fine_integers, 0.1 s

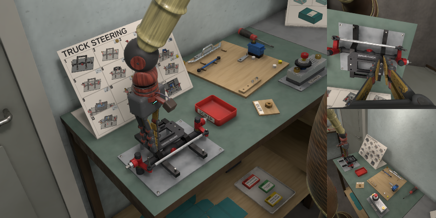R 437 442 959, 0 0 -100, -28 96 0, 13. Base. Camera -200 773 1621, 68 -40 -61, -55 -83 -7
43653,44226,95922,4398,-31057,61,1252,0,0,0

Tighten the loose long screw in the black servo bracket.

43637,44482,95930,-2018,-31285,60,756,15,3,0
